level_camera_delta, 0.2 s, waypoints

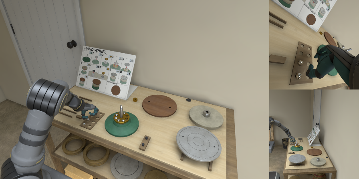R -230 650 703, -1 100 1, 82 0 57, 16, tips 15 19 90, 14 59 91, 5 37 62. Base. Camera 701, 1 55 84, 100 -2 0

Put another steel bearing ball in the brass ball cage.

R479528512499502499501t500500500i500500500m500500500 B500500500
